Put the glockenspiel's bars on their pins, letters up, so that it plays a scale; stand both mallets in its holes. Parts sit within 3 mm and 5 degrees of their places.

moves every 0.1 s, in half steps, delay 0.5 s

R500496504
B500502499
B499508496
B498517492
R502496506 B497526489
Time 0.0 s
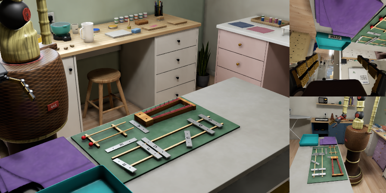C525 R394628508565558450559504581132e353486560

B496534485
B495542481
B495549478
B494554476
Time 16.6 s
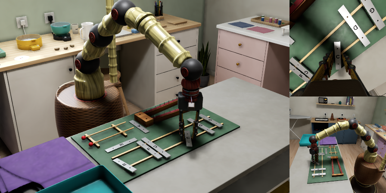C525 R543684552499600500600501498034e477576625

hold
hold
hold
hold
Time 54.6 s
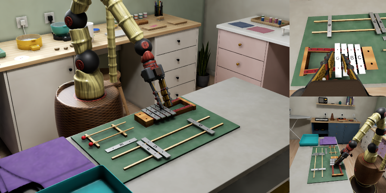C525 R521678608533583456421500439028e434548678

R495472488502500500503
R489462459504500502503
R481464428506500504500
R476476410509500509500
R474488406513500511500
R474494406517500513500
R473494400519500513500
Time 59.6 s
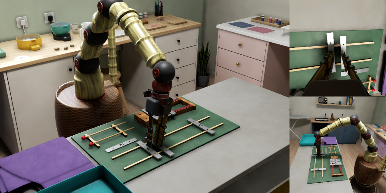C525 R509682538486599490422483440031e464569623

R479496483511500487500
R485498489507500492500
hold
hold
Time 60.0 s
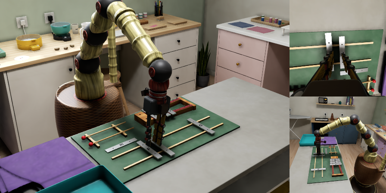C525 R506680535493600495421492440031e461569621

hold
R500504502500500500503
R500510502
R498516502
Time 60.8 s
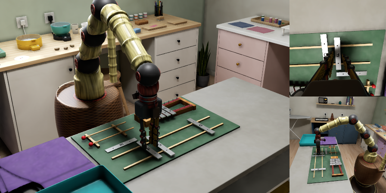C525 R504681532500600501420500440031e458570618

R500496500500500500479
R500498502
hold
hold
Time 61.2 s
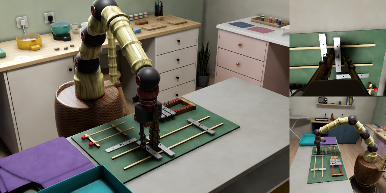C525 R503684532500600501420500440034e459571617

hold
hold
hold
hold
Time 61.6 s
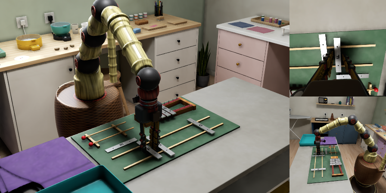C525 R504684532500600501420500440030e459571617

hold
hold
hold
hold
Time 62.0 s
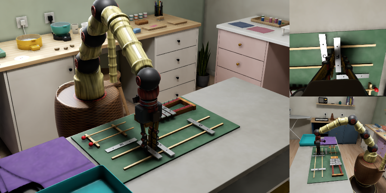C525 R504684532500600501420500440022e459571617

R500482504
R501464510498496500500
R508444533498474498500
R516440557500450500500
R521452574500432500500
R523472578500424502500
R523490576502420500500
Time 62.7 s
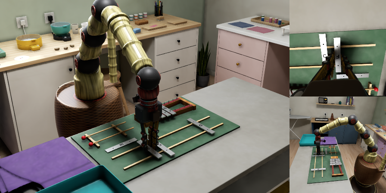C525 R504682533500600501421500439021e458570618

R521496570502418500500
R519498566502418500500
R518496563500418500500
R518494563500418500500
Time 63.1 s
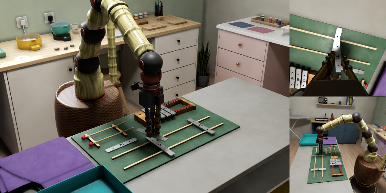C525 R507673544500600500447500415021e457564626

R516496561500418500500
R516498559502418500500
R516498557502420500500
R516496557502420500500
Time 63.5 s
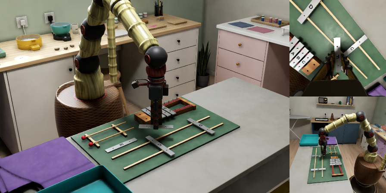C525 R512673559500600500508500400021e457558637

R516494559500418498500
R516496559500418498500
R516498561500418500500
R516498561502418500500
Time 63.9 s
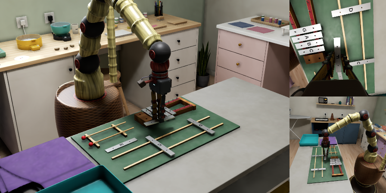C525 R516673571499600500560501420021e457555643

R518496563502418500500
R517496567502418500500
R519496572500420500500
R521498576500422498500
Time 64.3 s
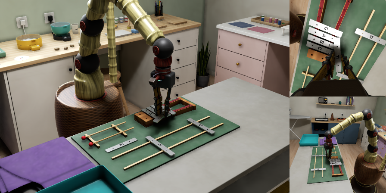C525 R519673583500600500594500465021e456552650

R521500578500428498500
R519506572502442500500
R516510557502460500500
R510510535502478500500
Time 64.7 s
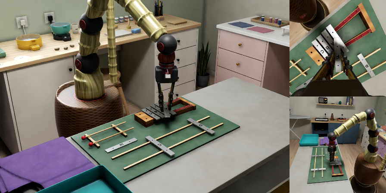C525 R523673594499600500599501514021e456551655

R501508516
hold
hold
R498496500
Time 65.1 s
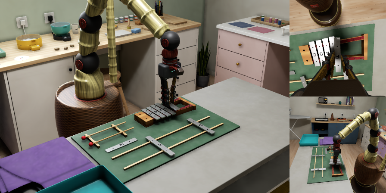C525 R528674610499600500581501559021e455549662

hold
hold
hold
hold
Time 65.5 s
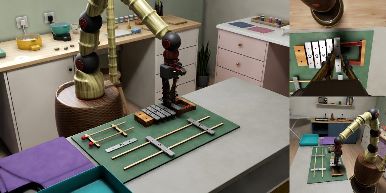C525 R528676612499600500579500561021e456549662

R496496500
hold
R496496500
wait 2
R496498498
R496500498
R496502498
hold
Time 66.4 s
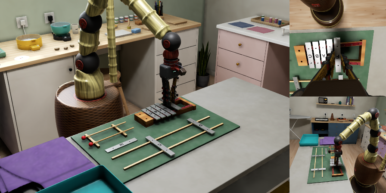C525 R528676612499600500579501561021e456549662

R498500500
R498502500
R498506500
R498508500
hold
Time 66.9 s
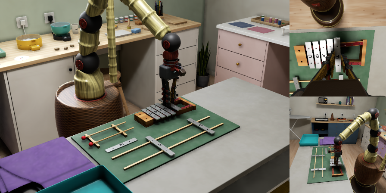C525 R528676612499600500579501561021e456550662

R496500500
hold
hold
R496496500500500500510
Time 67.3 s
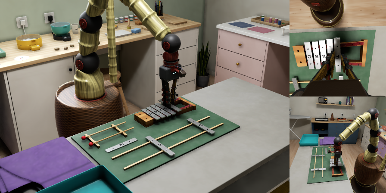C525 R528678612499600500579500561021e456550662

R496496500500500500507
hold
R498496500500500500500
hold
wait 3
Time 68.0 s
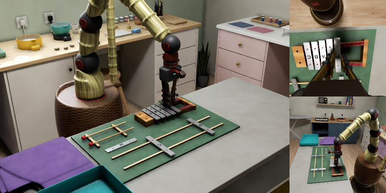C525 R528678612499600500579500561021e457550661

hold
hold
R492486493500500500506
R483474483500502500500
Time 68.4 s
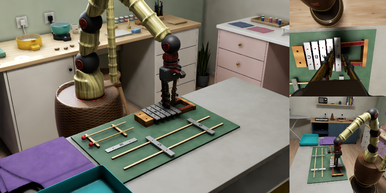C525 R528678612499600500579500561028e457550661

R463470457500512500500
R445476432500524500500
R432486415500540500500
R428492409500554500500
R426496409500564500500
R426496407498572502500
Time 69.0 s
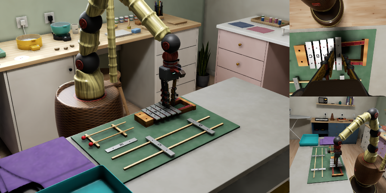C525 R526676609499600500580500560028e454549661

R426496407498578502500
R426498407498580502500
R426498407498580502500
R426498407498578502500
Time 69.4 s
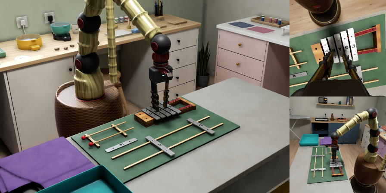C525 R513673593500600501594500534034e450550655

R428496407498576502500
R428498409498570502500
R430504413498562502500
R435512419498550500500
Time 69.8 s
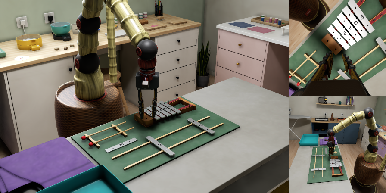C525 R501673576500600501599500488034e448551649

R450522438498534500500
R467528458498520502500
R483524481498510502500
R494514494
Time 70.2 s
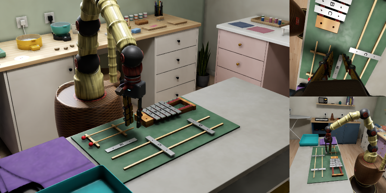C525 R487673558500600501580501441034e446554640

R500504502
hold
hold
hold
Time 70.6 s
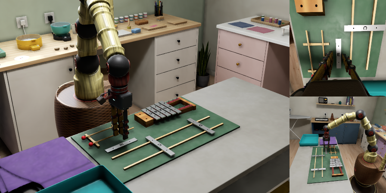C525 R476678543500600501561501421034e444559629

hold
hold
R502496504
hold
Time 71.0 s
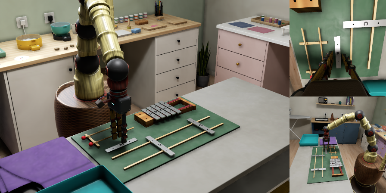C525 R476680543500600501561501420034e444559629

hold
R500498502
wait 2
R500506502
R500518502
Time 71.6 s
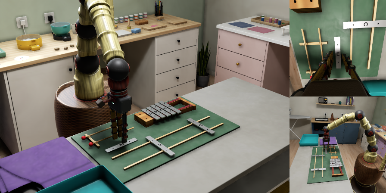C525 R476680543499600500561501420034e444559629

R500528502
R502526500
R500516502500500498500
R500506502
R498500502
hold
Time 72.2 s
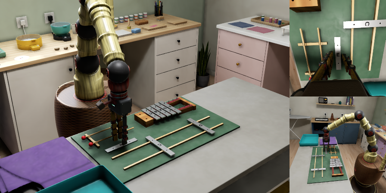C525 R476683543499600501561501420034e445560628

R500498502500500500479
hold
R500498502
hold
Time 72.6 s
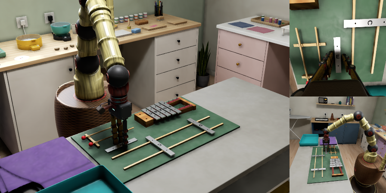C525 R477686543500600501561500420034e445561627

hold
hold
hold
hold
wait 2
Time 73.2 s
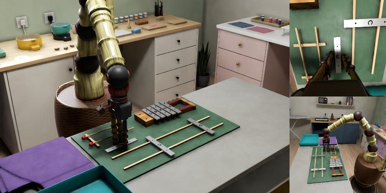C525 R477686543500600501561501420026e445561626

hold
hold
hold
hold
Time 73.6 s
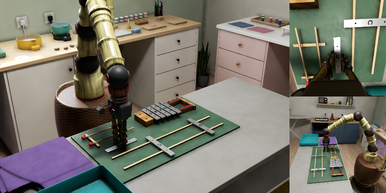C525 R477686543500600501561501420021e445561626

R500482504
R503464508500502500500
R516440523500512500500
R533430544500522500500
R552440566500536500500
R564462583500546500500
R570486591502554500500
R572494591502558500500
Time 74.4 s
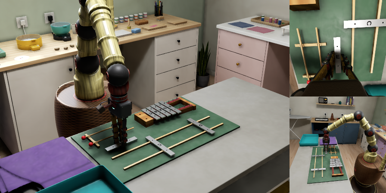C525 R477682544500600501560500420021e444559630

R572498591502562500500
R572496593502566498500
R570498593502568498500
R570498593502568498500
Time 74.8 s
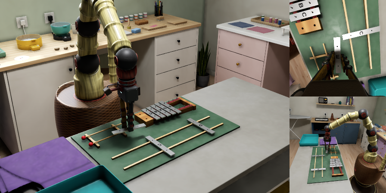C525 R486673555500600500541500409021e445554639

R570498591502568498500e522490528
R570496591502566498500
R570496591502562498500
R570500593502558498500
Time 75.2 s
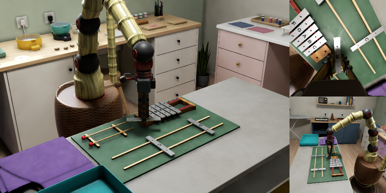C525 R502673576499600500494500400021e449551651

R568500589502552498500
R562502583502542498500
R551506568502530498500
R539510551502520498500
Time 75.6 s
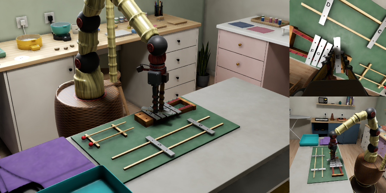C525 R516672594499600500450500413021e452549657

R522510528
R509508513
hold
hold
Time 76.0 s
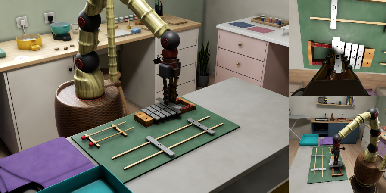C525 R529673611499600500424499435021e456549662

hold
hold
hold
R496496498
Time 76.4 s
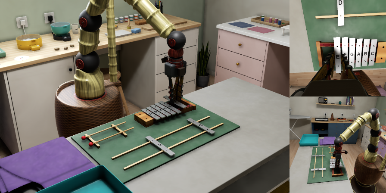C525 R534676616500600501420500439021e458550663

hold
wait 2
R496498500
R496500500
R494502500
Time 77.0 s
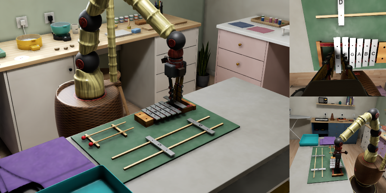C525 R534676616500600501421500439021e458550663

R496504500
R496506500
R498506500
R498506500
hold
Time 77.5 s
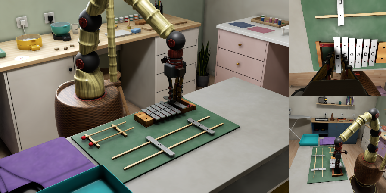C525 R533676616500600501421500439021e458550662

hold
hold
R498496500500500500510
R498498500500500500507
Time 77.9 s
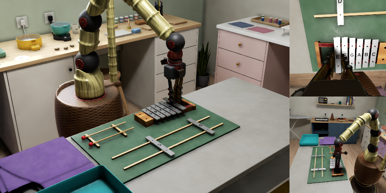C525 R533678616500600501421500439021e459550662

hold
hold
hold
hold
hold
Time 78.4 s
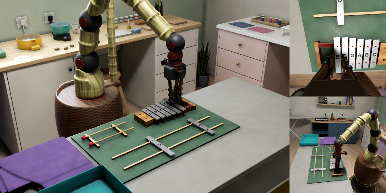C525 R533678616500600501421500439022e459551662

hold
R500486496500500500506
R507474486498500498500
R523468461492500493500
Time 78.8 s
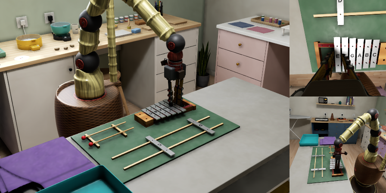C525 R533679616500600501421500439028e459551662

R534474438483500489500
R546482421473500480500
R550490415464500473500
R552492411458500467500
R552494411456500467500
R550496415460500469500
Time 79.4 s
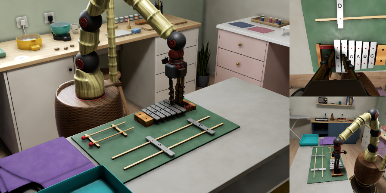C525 R536674611502600498421500439034e460551661

R547498423464500473500
R538504439475500480500
R529508456485500487500
R516508473493500491500
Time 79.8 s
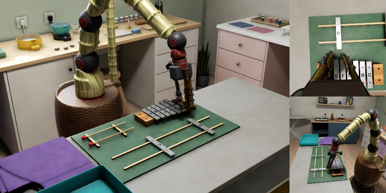C525 R547673594520595474421500439034e459551660

R505506488
hold
R498496502498500500500
R498496502
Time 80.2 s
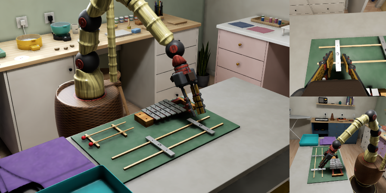C525 R556674579533583456420500439034e463555657

hold
hold
R498510500
R498524500
